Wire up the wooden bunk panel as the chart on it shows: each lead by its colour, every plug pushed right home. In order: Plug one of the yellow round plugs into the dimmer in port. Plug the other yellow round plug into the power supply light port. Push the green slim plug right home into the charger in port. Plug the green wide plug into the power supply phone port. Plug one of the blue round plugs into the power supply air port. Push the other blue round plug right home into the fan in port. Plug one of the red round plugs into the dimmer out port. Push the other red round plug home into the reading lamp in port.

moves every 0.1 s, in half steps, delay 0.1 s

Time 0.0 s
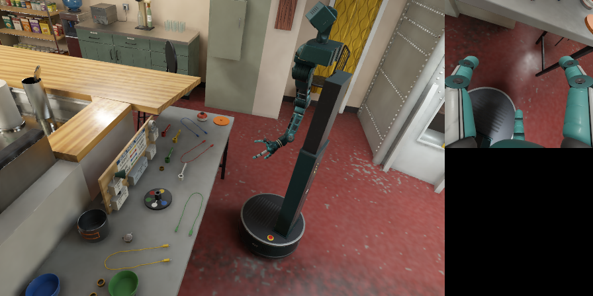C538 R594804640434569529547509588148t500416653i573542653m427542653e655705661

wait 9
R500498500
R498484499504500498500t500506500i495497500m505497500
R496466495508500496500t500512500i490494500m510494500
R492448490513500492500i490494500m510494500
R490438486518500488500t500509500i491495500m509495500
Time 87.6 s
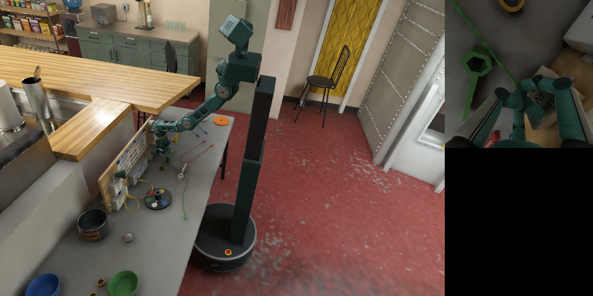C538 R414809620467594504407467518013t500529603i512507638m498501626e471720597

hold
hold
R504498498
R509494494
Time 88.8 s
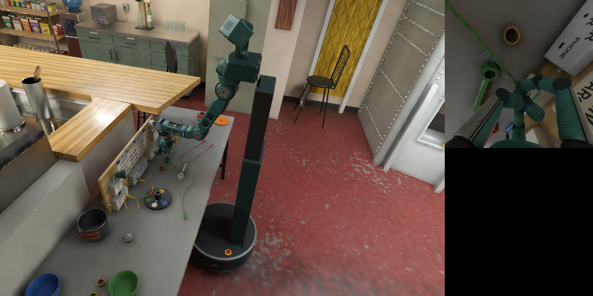C538 R420797607462592504409462513013t500529602i511507638m499501626e487731587

R496496416500490507500
R495500413499488504500
R495504417498488499500
R496510423498488496500
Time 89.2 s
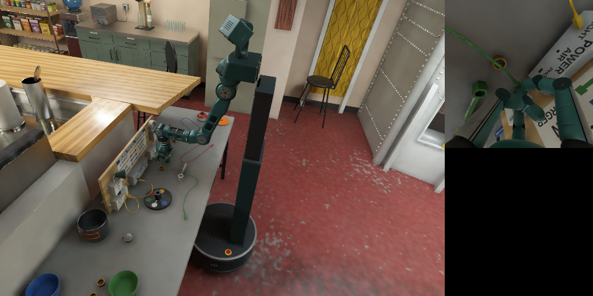C538 R419796590458591502410458506013t500530602i511507638m499501626e492734581

R501524433498490489500
R506536444497490483500
R503546459497490486500
R500552471499490494500
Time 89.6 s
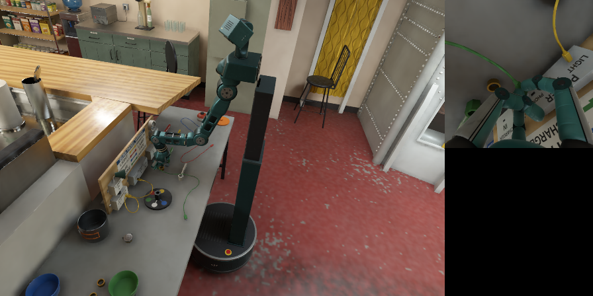C538 R420802576466594497406466500012t500529603i511506638m499501626e489733577

R498552482
R498546489500496500500
R501538496
R500528500
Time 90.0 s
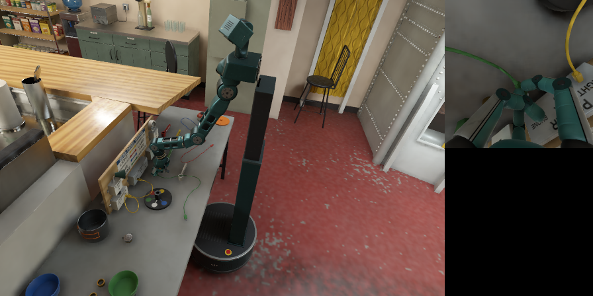C538 R419813573467594496406467496013t500530602i511506638m499501626e484731575

R500518500
R500510500
hold
hold
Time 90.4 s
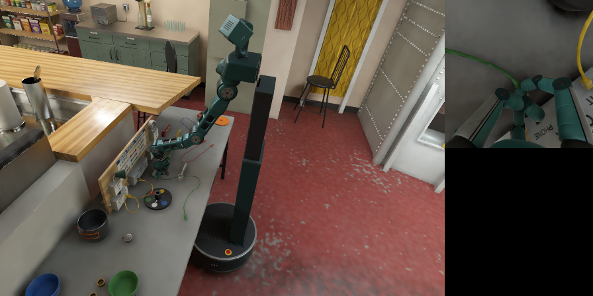C538 R419816573467594496406467496012t500530602i511506638m499501626e482730575

hold
Rt500500504i507504498m491505509
Rm489506510
Rt500499501i514508507m489506510
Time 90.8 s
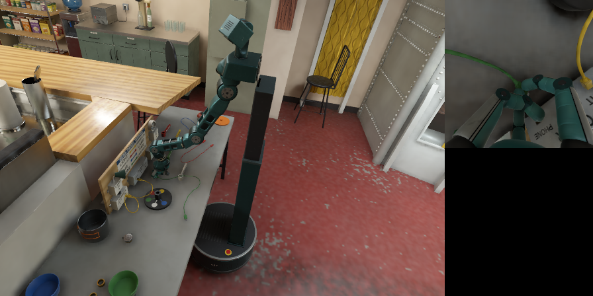C538 R419816573467594496406467496016t500530604i514508637m497502629e482730575

Ri509505506m488507508
Ri500500504m492504507
Ri498499503
Rm496502505
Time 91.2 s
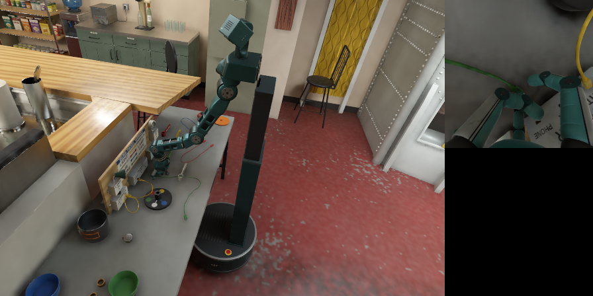C538 R419816572467594496406467496030t500529604i521512642m486508638e482730575

Rt500500501i500500504m496502505
Ri502501504m496502505
Rt500501502i503502504m495503505
Rt500501502i503502503
Ri502501502m493504505
Rt500489512i492495489m500500497
R499498502t500463527i495497488m496503496
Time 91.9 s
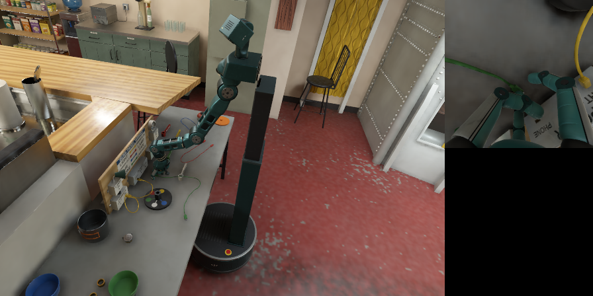C538 R419815572467594496406467496033t500530606i524514649m486508639e482730575

R499490502t500455528i496498489m495503496
R500476500500506500500t500462518m496502498
R504472498501514503500t500479507m498501501
R508478496502526504500t500491502m500500501
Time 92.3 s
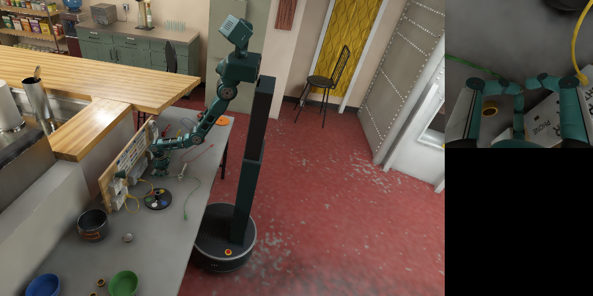C538 R419813573467594497406467497020t500488635i518510637m482511635e484730575

R509488494503540507500
R510494492503548507500
R510498492504550508500
R506500494504540505500
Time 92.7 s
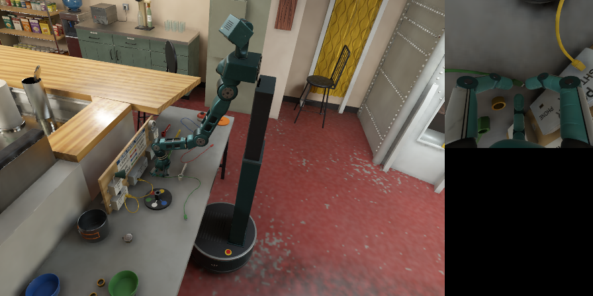C538 R421810572464593507409463521026t500479637i518511637m481511636e489733574

R505500496502528504500
R504500498501514503500
R503500499
hold
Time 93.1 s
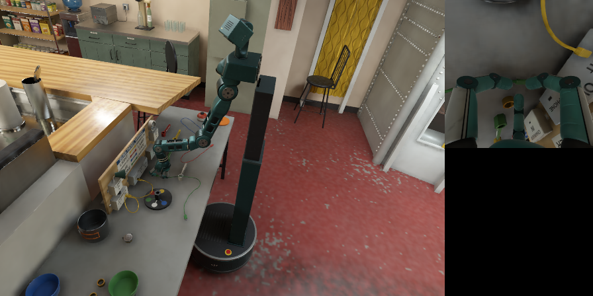C538 R422810571464592518417460539026t500479637i518511637m481511636e492734574

hold
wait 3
Rt500507507
hold
Rt500514498
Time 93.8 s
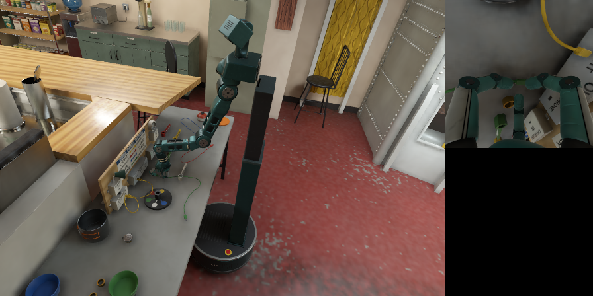C538 R422810571464592517417460539024t500482640i518511637m481511636e492734574

Rt500520489
Rt500520489
Rt500518487
Rt500517485
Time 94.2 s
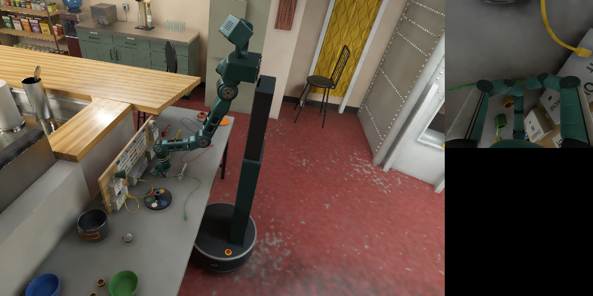C538 R422810571464592517417460539014t500503632i518511637m481511636e492734574

Rt500516484
Rt500514486
Rt500512487
Rt500509490
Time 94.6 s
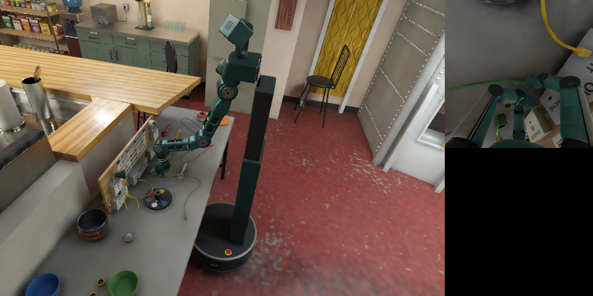C538 R422810571464592517417460539027t500522614i518511637m481511636e492734574

hold
hold
hold
hold
hold
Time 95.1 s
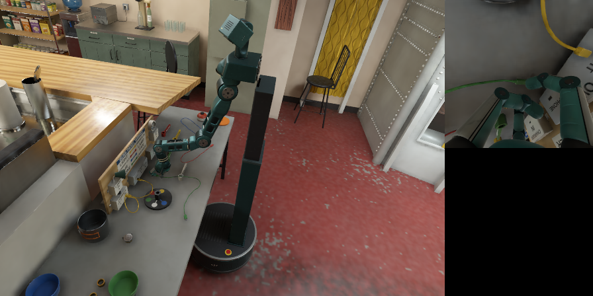C538 R422810571464592517417460539032t500530606i518511637m481511636e492734574

hold
Rt500500498
Rt500499498
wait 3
R508508503500496500500t500501501
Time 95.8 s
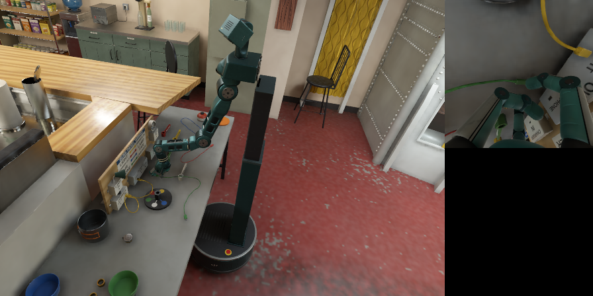C538 R422810571464592517417460539031t500529604i518511637m481511636e492734574

R513518506500492500500t500501502
R518528509500488500500t500501502
R516532508499488502500
R511532505499492502500t500499498
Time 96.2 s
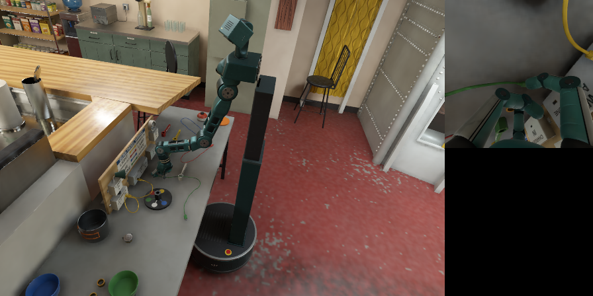C538 R425814572463592515415460534032t500530606i518511637m481511636e494734574

R501526503
R497520501
R497514501
R500508500
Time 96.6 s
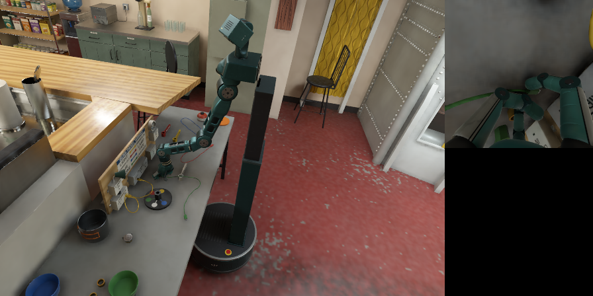C538 R425819573461591514415459532030t500529604i518510636m482511636e493734574

Rt500500501
hold
Rt500501502
Rt500501502
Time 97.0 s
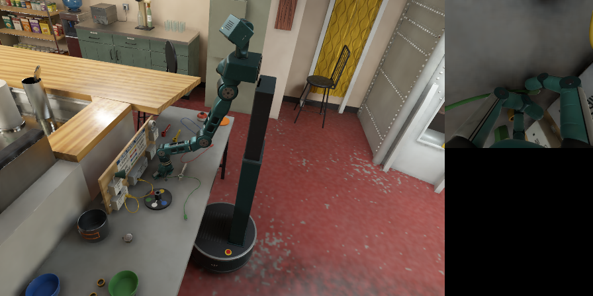C538 R425819573461591514415459532030t500529605i518510635m482511635e493734574

hold
hold
Rt500475524i497498501m503498501
Rt500466530
R502508501t500471525
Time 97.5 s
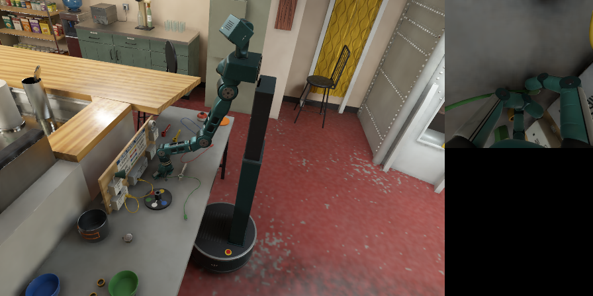C538 R425819573461591514415459532029t500526611i518510635m482510635e493734574

Rt500487512i497498501m503498501
Ri496498500m504498500
Ri496498500m504498500
Ri496497500m504498500
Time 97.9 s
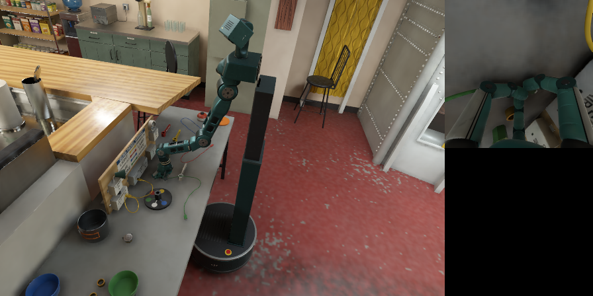C538 R424818573461591514415459532010t500508629i514508636m486508636e492734574

Ri498499500m501500500
Rt500497503i492495494m508495494
Rt500515485
hold
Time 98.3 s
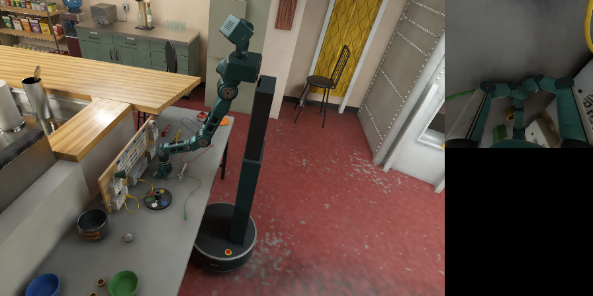C538 R424818573461591514415459532009t500507630i513508637m486508637e492734574

R508512498501500498500t500514485
Rt500512486
Rm508495496
Ri492496496
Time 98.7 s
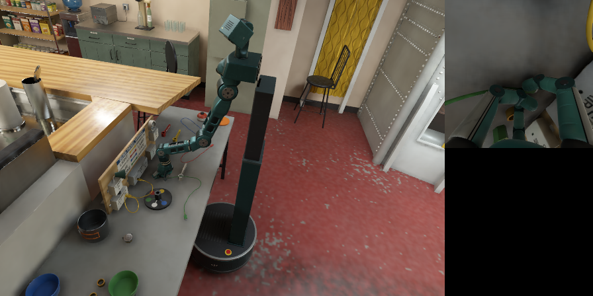C538 R424818573461591514415459532020t500524613i513508636m486508636e492734574

hold
hold
hold
hold
R507506500
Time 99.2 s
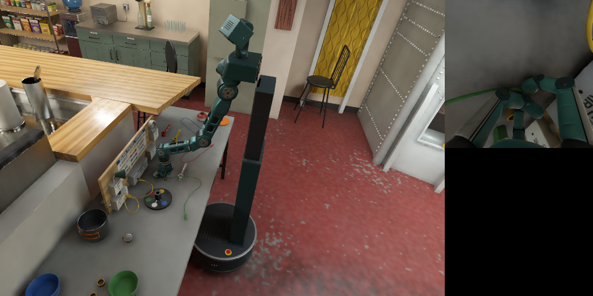C538 R424818573461591514415458532024t500530606i513508636m486508636e492734574

R507500500
R507486500
R503468502500500500500
R499452512502498504500t500499498
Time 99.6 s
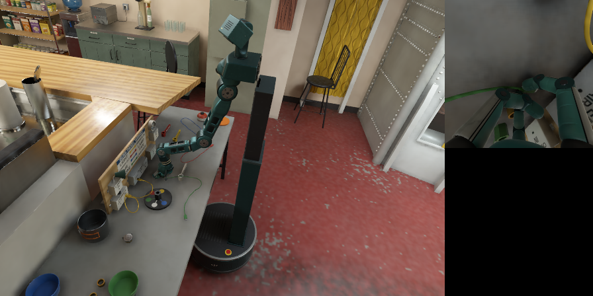C538 R425816573462591514414459532024t500530606i513508637m486508637e494734574

R496446524503498509500t500499499
R494448539505496515500
R489452553506494520500t500500501
R489458564508492524500
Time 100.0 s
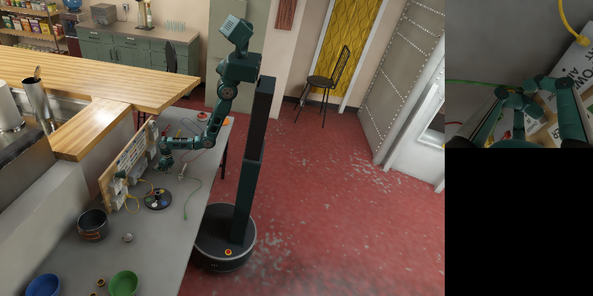C538 R424805579454588515417452528023t500529605i513508637m486508637e500736576

R489464572510492525500
R491474575507494522500
R491482578506494516500
R494492585505494511500
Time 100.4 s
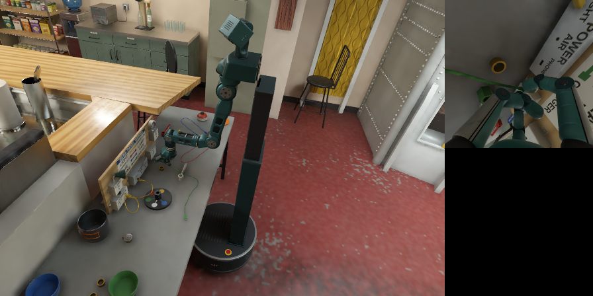C538 R421798594440579516425438522024t500529606i513508637m487508637e507737578

R497498589504494508500
R498502583501494506500
R499502571501494503500
R498502554502496501500
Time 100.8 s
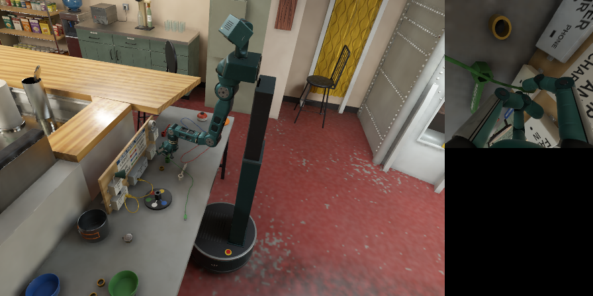C538 R420798611435575514427434517024t500529606i513508637m487508637e506737581

R498502535502498501500
R501502517502500501500
hold
hold
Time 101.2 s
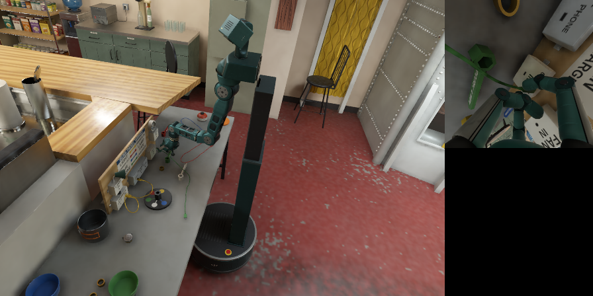C538 R420798618434574513427433515023t500529606i513508637m487508637e504737584

hold
hold
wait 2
R501508498498500492500
R503518499496500481500
